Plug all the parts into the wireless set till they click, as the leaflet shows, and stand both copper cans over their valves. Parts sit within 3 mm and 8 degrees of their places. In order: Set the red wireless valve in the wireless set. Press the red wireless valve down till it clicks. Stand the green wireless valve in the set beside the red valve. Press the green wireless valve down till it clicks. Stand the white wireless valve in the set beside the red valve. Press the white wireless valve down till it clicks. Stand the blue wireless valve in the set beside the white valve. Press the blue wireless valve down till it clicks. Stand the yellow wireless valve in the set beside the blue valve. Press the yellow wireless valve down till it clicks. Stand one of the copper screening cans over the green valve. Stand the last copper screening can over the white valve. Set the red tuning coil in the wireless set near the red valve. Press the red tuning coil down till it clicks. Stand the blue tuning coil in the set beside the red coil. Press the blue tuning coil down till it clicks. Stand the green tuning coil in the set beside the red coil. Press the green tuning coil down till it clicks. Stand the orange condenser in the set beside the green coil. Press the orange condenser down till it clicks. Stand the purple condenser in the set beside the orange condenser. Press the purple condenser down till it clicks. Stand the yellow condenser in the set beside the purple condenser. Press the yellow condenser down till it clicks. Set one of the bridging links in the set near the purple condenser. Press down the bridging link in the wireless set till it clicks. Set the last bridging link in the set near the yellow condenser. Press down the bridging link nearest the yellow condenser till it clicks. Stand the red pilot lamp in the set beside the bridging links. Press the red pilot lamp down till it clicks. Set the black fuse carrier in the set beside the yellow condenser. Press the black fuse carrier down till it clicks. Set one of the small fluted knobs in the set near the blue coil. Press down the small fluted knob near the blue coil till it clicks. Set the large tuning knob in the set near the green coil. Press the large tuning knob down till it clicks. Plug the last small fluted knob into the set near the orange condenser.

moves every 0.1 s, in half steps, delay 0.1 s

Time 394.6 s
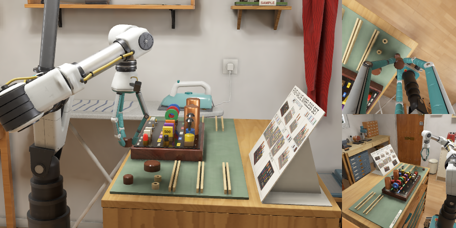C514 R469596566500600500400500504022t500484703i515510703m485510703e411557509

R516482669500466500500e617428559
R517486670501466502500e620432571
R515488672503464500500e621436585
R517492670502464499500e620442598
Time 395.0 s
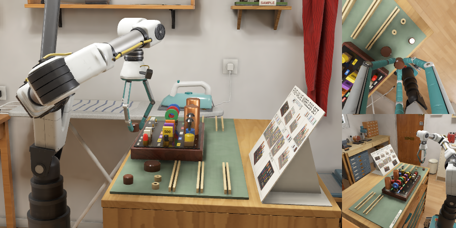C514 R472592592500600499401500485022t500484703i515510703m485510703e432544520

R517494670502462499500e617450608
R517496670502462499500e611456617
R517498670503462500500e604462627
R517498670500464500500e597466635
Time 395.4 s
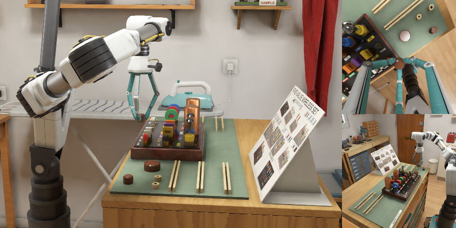C514 R476591620500600498406500465022t500484703i515510703m485510703e452533537

R517500670500464500500e586470640
R518500672502464499500
R518500672502464499500
R517502670502466499500
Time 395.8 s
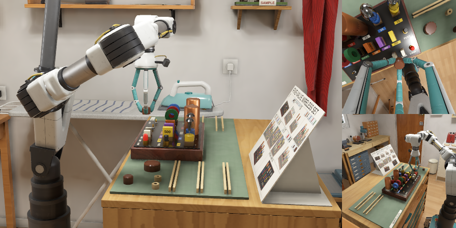C514 R479591647500600498415499447022t500484703i515510703m485510703e467527562

R517502670502466499500
R516504669502468499500
R516506666500470500500
R515510657500474500500e515508647
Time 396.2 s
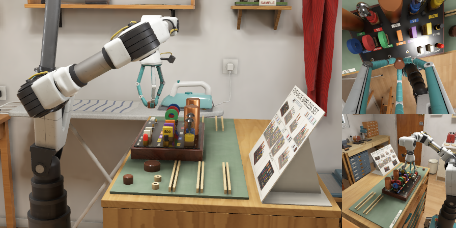C514 R483592674500600498427499432022t500484703i515510703m485510703e476526588

R511516635502478499500
R510526606502482499500
R506548567502486499500
R503570535502488499500
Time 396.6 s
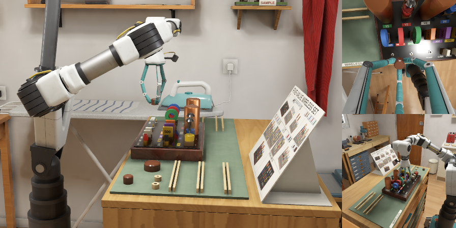C514 R485594697500600498437498422022t500484703i515510703m485510703e478528610

R499578513502490499500
R498568504
R497546502
hold
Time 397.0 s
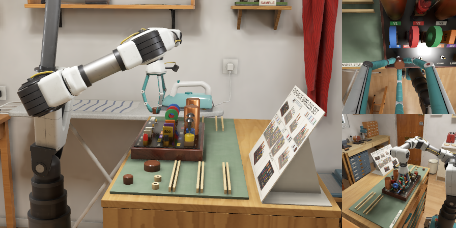C514 R486606701501600498442499419022t500484703i515510703m485510703e481534614

hold
hold
hold
hold
R501500502500500503500
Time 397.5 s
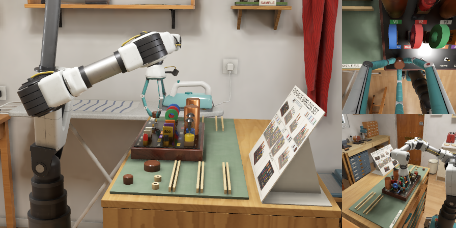C514 R486609701501600499442499419022t500484703i515510703m485510703e481535614

R502504503500500507500
R502506503
R501508502
R498508501498500501500
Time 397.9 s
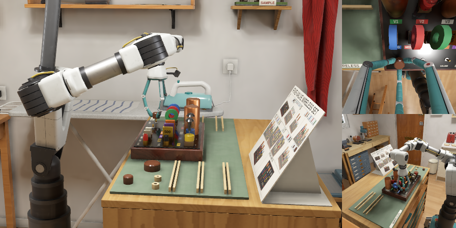C514 R486610702498600499442498419022t500484703i515510703m485510703e482537614

R498508501
R498508501
R498508501
R497508502
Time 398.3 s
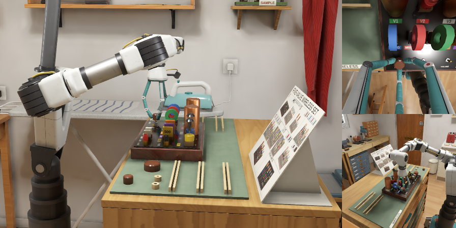C514 R486611702497600498442497419022t500484703i514510703m484510703e482537614

R498508501
R498508501
R498506501
R498508501
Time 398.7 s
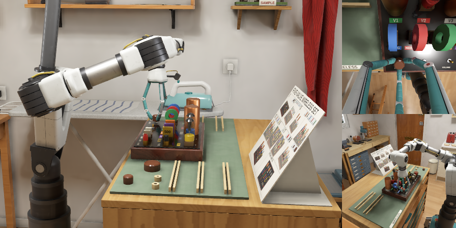C514 R486612702497600498442497419022t500484703i514510703m484510703e483538614

R498508501
R498508501
R498506501
R498508501
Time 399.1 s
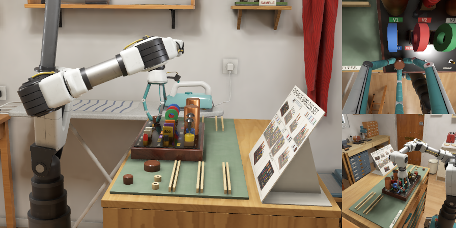C514 R486614702497600498442497419022t500484703i514510703m484510703e483539614

R498510501
R498512501
R498514501
R498498501
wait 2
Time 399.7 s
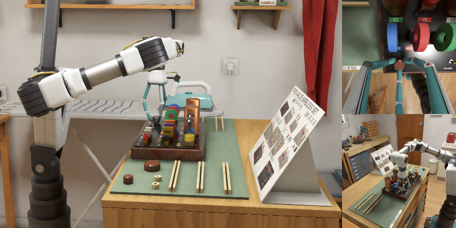C514 R486614702498600498442497419022t500484703i514510703m484510703e483539614

R498500501
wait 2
Rt500492499i508504500m495503500
Rt500484498i513507500m491505500
Rt500487497i518510499m488507500
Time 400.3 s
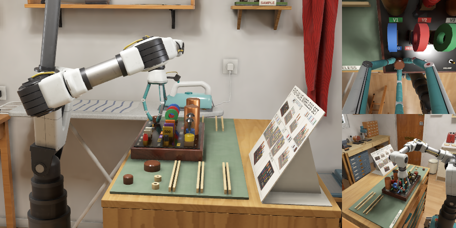C514 R486614702497600498442497419026t500481702i516511703m483511703e483539614

Rt500483499i509505500m492504500
Rt500497499i499498498m500500498
Rt500503500i494495498m504497497
Rt500508500i495496498
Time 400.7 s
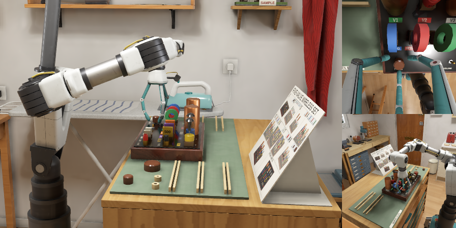C514 R486614702497600498442497419051t500465700i527517702m475515702e483539614

Rt500506500
Ri499499499
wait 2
R498494501
R497488502m499500499
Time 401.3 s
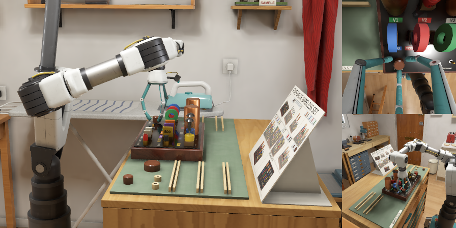C514 R486614702497600498442497419040t500473700i523514700m478514700e483539614

R496478501503500498500
R496474501504500495500
R494474499504500495500
R497478500
